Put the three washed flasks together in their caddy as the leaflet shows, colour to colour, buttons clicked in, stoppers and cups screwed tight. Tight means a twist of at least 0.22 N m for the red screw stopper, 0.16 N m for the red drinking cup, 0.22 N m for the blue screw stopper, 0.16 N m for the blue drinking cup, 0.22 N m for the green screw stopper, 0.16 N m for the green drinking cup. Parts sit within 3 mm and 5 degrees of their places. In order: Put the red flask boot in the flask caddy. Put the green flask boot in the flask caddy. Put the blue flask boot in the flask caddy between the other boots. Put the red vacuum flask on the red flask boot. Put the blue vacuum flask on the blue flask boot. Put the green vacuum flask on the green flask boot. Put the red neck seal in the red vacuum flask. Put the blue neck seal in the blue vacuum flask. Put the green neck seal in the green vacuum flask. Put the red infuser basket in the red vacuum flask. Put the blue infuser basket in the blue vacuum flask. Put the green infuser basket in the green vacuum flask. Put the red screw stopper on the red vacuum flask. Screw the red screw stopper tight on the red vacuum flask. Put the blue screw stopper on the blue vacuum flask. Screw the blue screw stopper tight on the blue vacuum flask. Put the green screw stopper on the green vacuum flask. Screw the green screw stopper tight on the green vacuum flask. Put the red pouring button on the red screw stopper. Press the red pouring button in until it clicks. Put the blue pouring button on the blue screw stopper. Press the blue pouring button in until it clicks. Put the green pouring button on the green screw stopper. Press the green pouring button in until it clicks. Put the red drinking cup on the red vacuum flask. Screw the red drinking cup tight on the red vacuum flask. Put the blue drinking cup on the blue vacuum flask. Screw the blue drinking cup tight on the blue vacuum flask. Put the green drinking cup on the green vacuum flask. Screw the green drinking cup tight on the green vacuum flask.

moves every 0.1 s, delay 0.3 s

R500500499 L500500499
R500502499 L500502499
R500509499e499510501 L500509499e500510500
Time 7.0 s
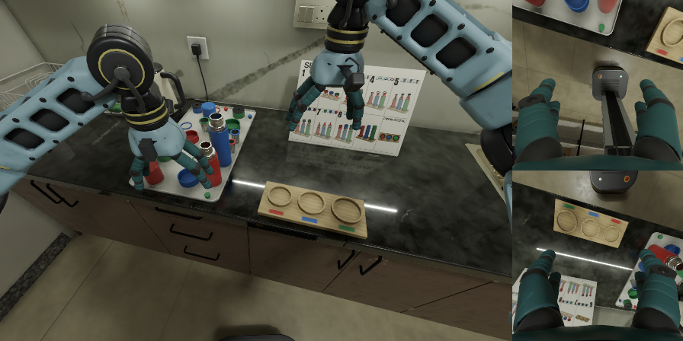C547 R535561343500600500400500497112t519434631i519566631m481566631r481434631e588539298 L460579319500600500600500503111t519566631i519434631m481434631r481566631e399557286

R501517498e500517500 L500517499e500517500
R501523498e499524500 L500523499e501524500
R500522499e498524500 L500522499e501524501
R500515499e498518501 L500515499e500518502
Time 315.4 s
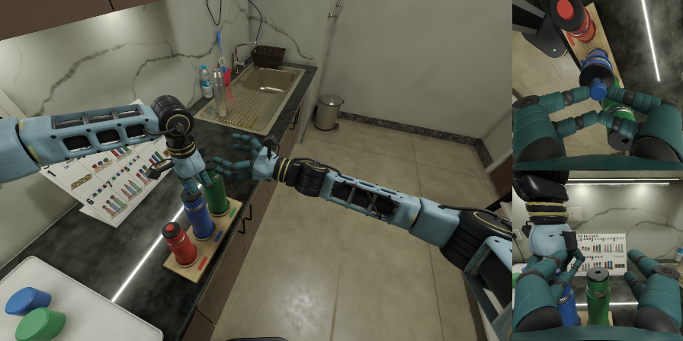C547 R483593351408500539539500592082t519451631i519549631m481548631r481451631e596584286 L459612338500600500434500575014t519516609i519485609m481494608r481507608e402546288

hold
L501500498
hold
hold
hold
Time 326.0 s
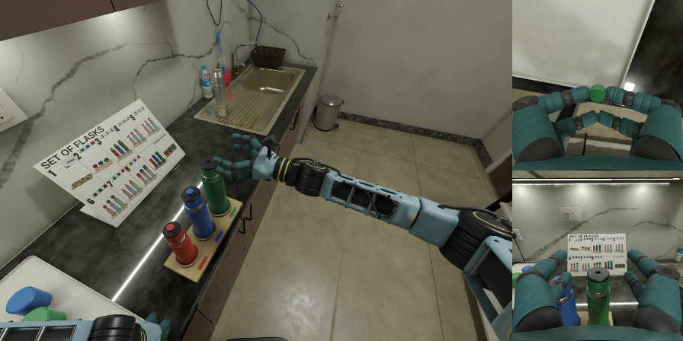C547 R483593352408500539539500592082t519451631i519549631m481548631r481451631e596584287 L440667256500600500518500598015t519516609i519484609m481493608r481507608e377570246

L524486542500501500500m500502499e513507535
L530476549500503500500
L532466551500504500500r500498499
L531455547500504500500
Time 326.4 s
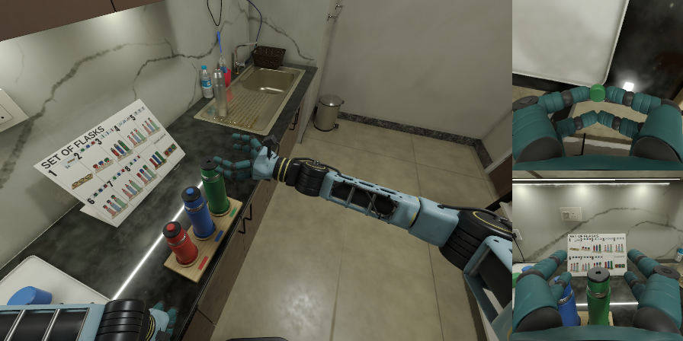C547 R483593352408500539539500592082t519451631i519549631m481548631r481451631e596584287 L446664268500600500518500598015t519515609i519484609m481493608r481507608e380572254

L529447542500504500500t500497499i500504499
L524442538500504500500i500504498m500502498r500497498
L520440538500504500500e512478527
L513440540500505500500e510473523
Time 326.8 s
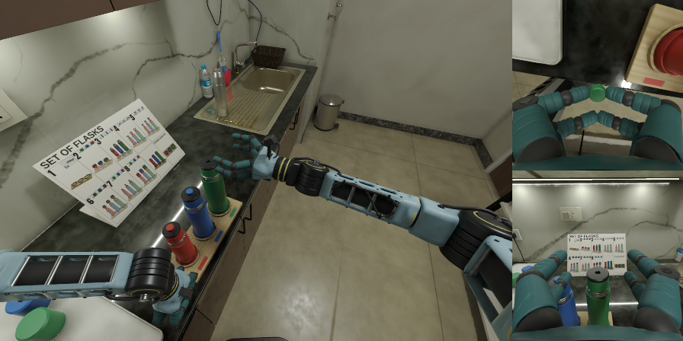C547 R483593351408500539539500592082t519451631i519549631m481548631r481451631e596584286 L456650283500600500522500597015t519515609i519484609m481494608r481507608e385570267

L507441543500505500500e508474518
L499445548500505500500e506476513
L491450552500505500500
L486456557501505500500
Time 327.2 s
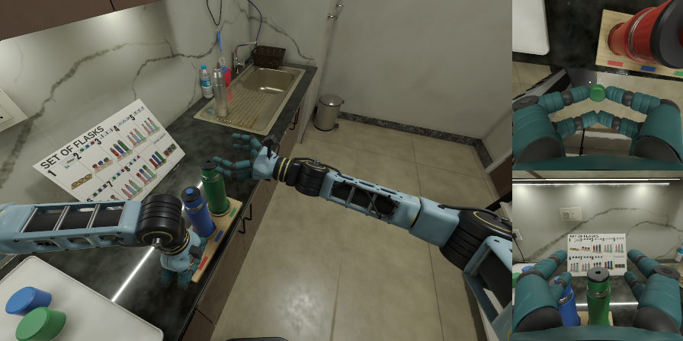C547 R483593351408500539539500592082t519451631i519549631m481548631r481451631e596584286 L461628298500600500528500596014t519515609i519484609m481493608r481506608e389562276

L485460560501504500500
L490464563501504500500
L498468565501504500500
L511476566501504500500
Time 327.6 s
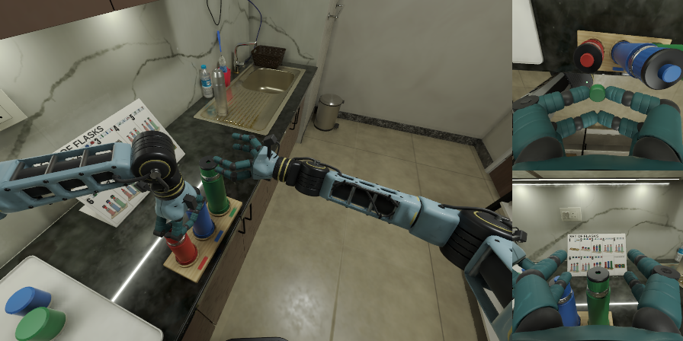C547 R483592351408500539539500592082t519451631i519549631m481548631r481451631e596584286 L457610321500600500535500594014t519515609i519484609m481493608r481506608e392555279

L522485564501504501500
L530497556501503501500
L532507546502502501500
L525514531
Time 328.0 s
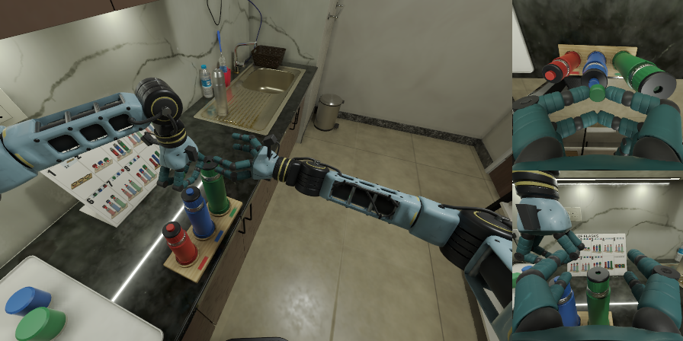C547 R483593351408500539539500592082t519451631i519549631m481548631r481451631e596584286 L459602342501600498539501592014t519515609i519484609m481493608r481506608e404552290

L516515518
L507511507
L501506502502500500500
hold
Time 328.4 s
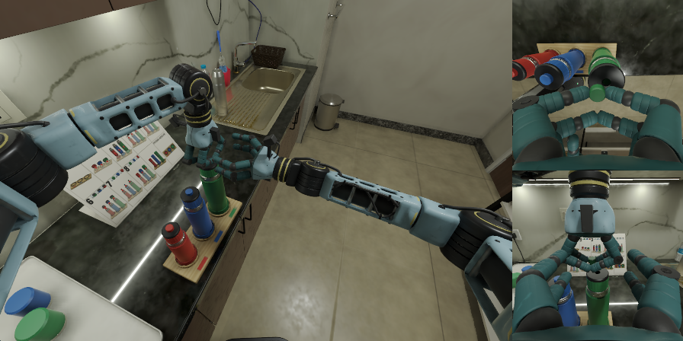C547 R482592351408500539539500592082t519451631i519549631m481548631r481451631e596584286 L469605356500600498541502591014t519515609i519484609m481493608r481506608e419553297

hold
hold
hold
hold
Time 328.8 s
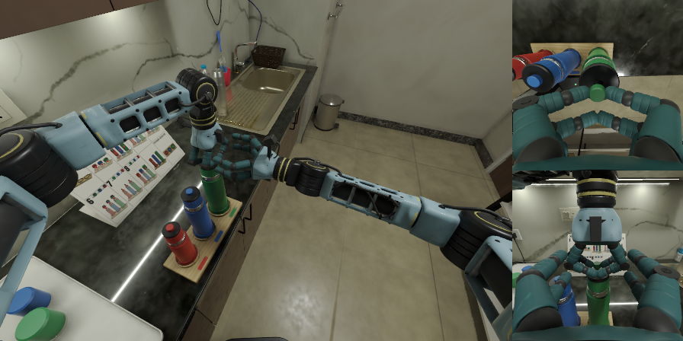C547 R483592351408500539539500592082t519451631i519549631m481548631r481451631e596584286 L469606356500600500541500591014t519515609i519484609m481493608r481506608e420553298

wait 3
L500503499
L501507500
L501508500
L500506499
L499505499
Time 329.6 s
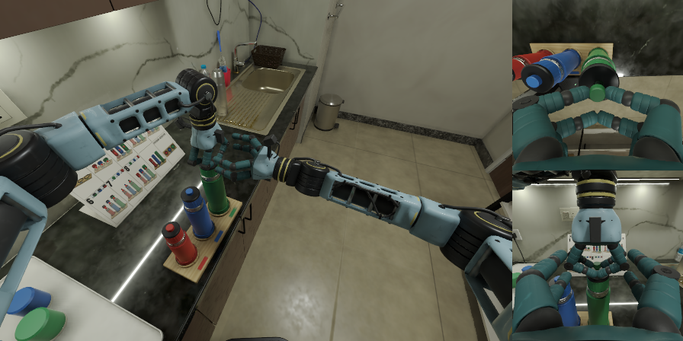C547 R483592351408500539539500592082t519451631i519549631m481548631r481451631e596584286 L469608357500600500541500591014t519515609i519484609m481493608r481506608e420554298

L499504498
hold
L500501499
L500501499
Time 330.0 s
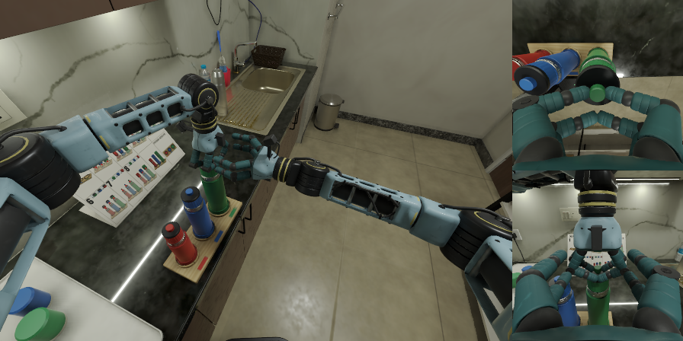C547 R483592351408500539539500592082t519451631i519549631m481548631r481451631e596584286 L469610357500600500541500591014t519515609i519484609m481493608r481506608e420555298

hold
hold
Lt500499499i500502499m500501499r500499499
Lt500500501i500500501m500501500r500500499
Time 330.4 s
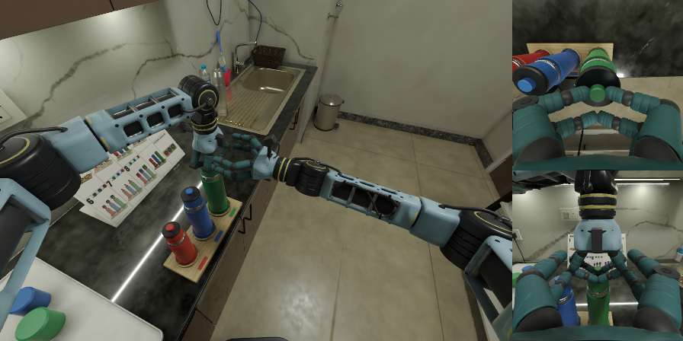C547 R483592351408500539539500592082t519451631i519549631m481548631r481451631e596584286 L469610357500600500541500591014t519515608i519484609m481493608r481506608e420555298

L500500499t500502500i500498500m500498500r500502500
Lt500505500i500495500m500496500r500504500
Lt500508500i500492500m500487500r500513500
Lt500509500i500491500m500488501r500513501
Lt500508501i500492501m500490501
Lt500506501i500493501
L499496498t500500501i500500501
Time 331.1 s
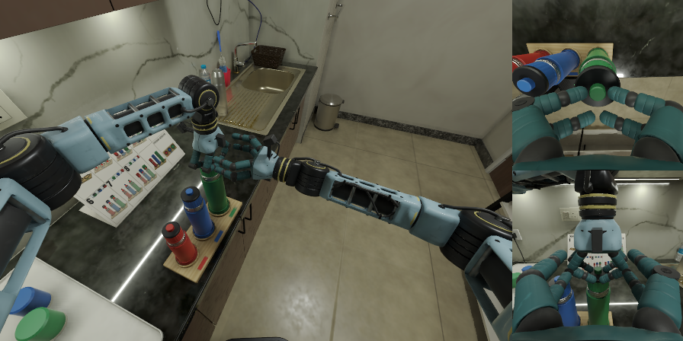C547 R483592351408500539539500592082t519451631i519549631m481548631r481451631e596584286 L469610357500600500541500591029t519523608i519477608m481483608r481518609e420555298

L499490499t500499500i500502500m500501499r500498499
L498487494t500496499i500505498m500504498r500496498
L495490485i500505498
L494496482t500498501i500502501m500498501r500502501
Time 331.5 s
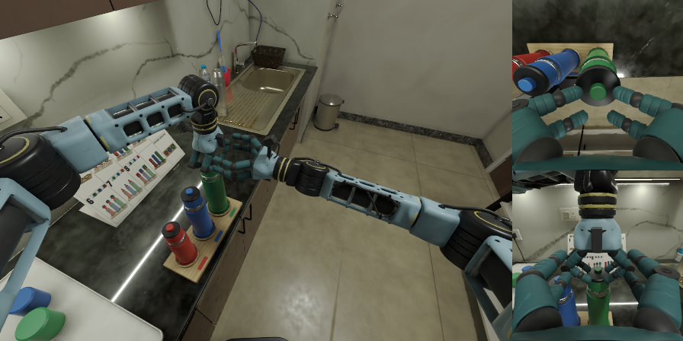C547 R483592351408500539539500592082t519451631i519549631m481548631r481451631e596584286 L469609357500600500541500591032t519524609i519476609m481480609r481520609e420554298

L495501487t500499501
L498504494
L500505499
L501505500
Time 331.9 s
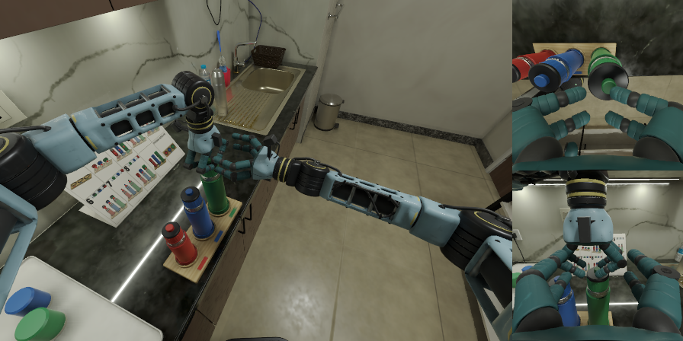C547 R483592351408500539539500592082t519451631i519549631m481548631r481451631e596584286 L468607353500600501541500591026t519521609i519479609m481481608r481519609e415554296

L501505500t500501501
hold
hold
Lt500503503
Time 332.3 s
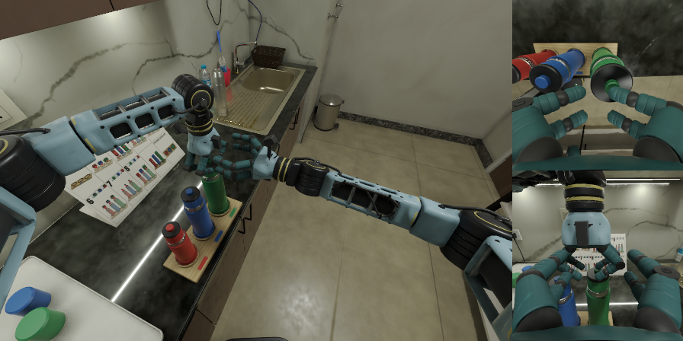C547 R483592351408500539539500592082t519451631i519549631m481548631r481451631e596584286 L468608353500600500541500591024t519519607i519479609m481479609r481521609e415554296

hold
Lt500504503
Lt500504504
Lt499507504i500498500m500498500r500502500
Lt499507504
L500497499t500508504
L500488499
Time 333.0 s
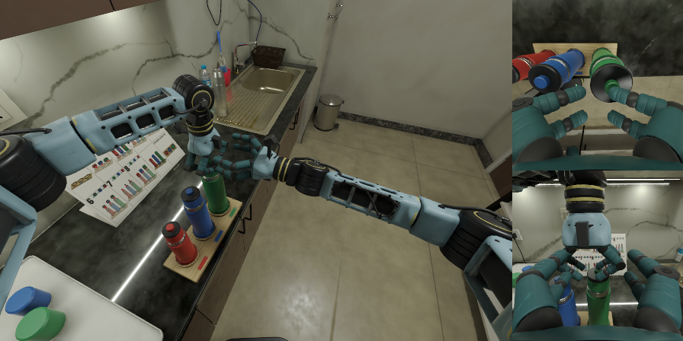C547 R483592351408500539539500592082t519451631i519549631m481548631r481451631e596584287 L468608353500600501541499591025t519520608i519479609m481479609r481521609e416554297

L499475500
L498462500t500499500
L498460499t500497498
L498469498t500496498
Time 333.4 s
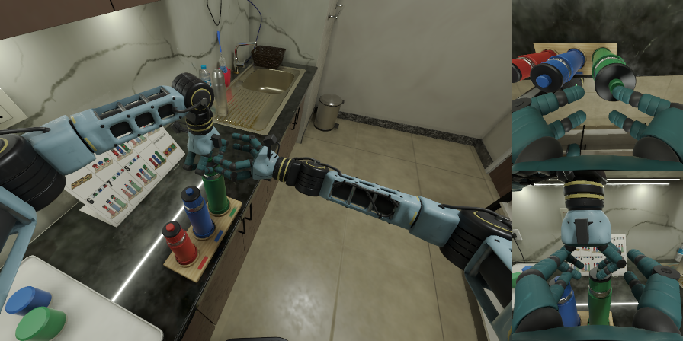C547 R483593351408500539539500592082t519451631i519549631m481548631r481451631e596584286 L468605353500600500541500591034t519527611i519477610m481477609r481523609e416553296

L499487498t500497498
L500506499
L502519499
L502524498
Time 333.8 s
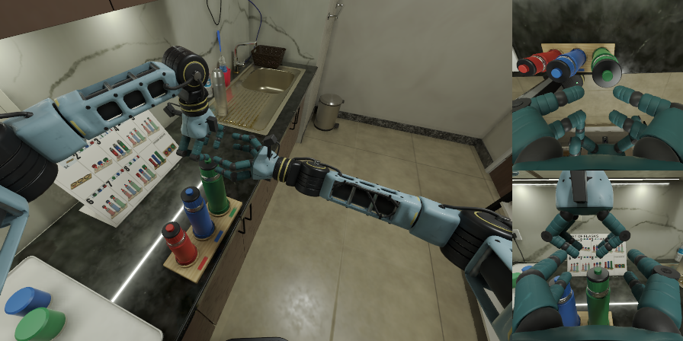C547 R483592351408500539539500592082t519451631i519549631m481548631r481451631e596584286 L467593353500600500541500591031t519524610i519477610m481477609r481523609e416548296

L501519497
L500511497
L500503498
hold
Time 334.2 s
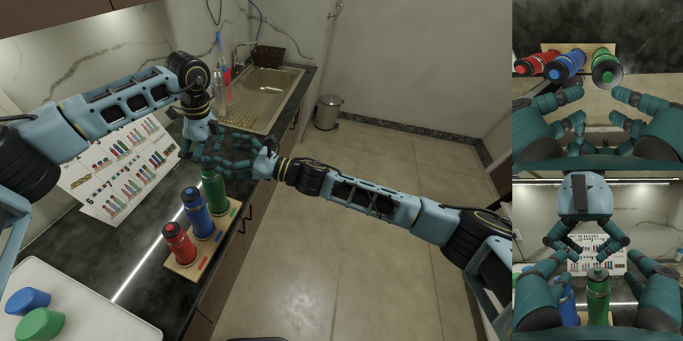C547 R483592351408500539539500592082t519451631i519549631m481548631r481451631e596584286 L468600352500600500541500591030t519523609i519477610m481477609r481523609e416551296

hold
hold
B492497500
B479493500
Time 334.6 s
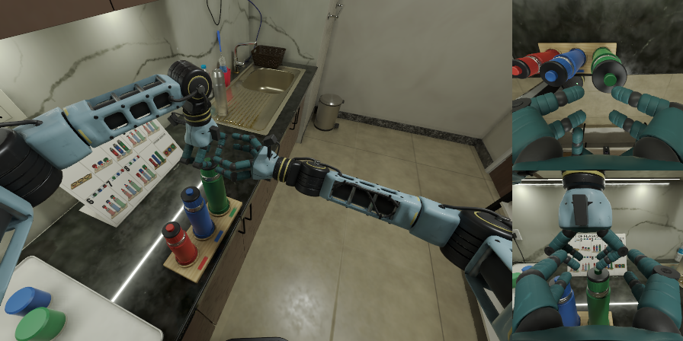C547 R483592351408500539539500592082t519451631i519549631m481548631r481451631e596584286 L468601353500600500541500591030t519523609i519477610m481477609r481523609e416551296

B465488501
B454484501
B447482501
B446481500
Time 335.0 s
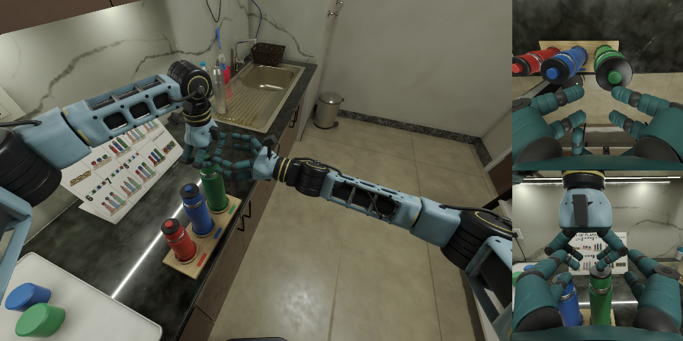C548 R483593350408500539539500592082t519451631i519549631m481548631r481451631e596584285 L468601351500600499541500591030t519523609i519477610m481477609r481523609e415551296

B450483500
B458486501
B470490501
B485494500
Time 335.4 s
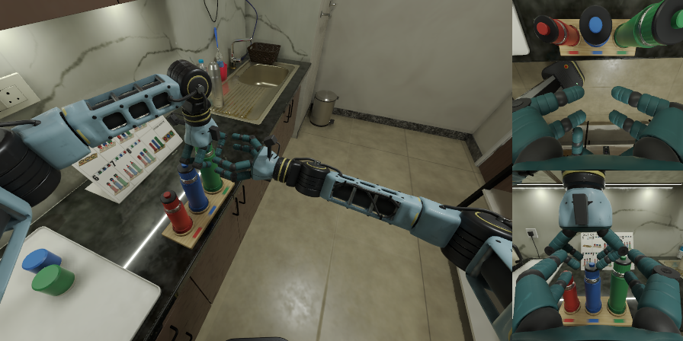C547 R482592352408499539539500592082t519451631i519549631m481548631r481451631e594584290 L468601353500600500541500591030t519523609i519477610m481477609r481523609e414552300

hold
hold
hold
hold
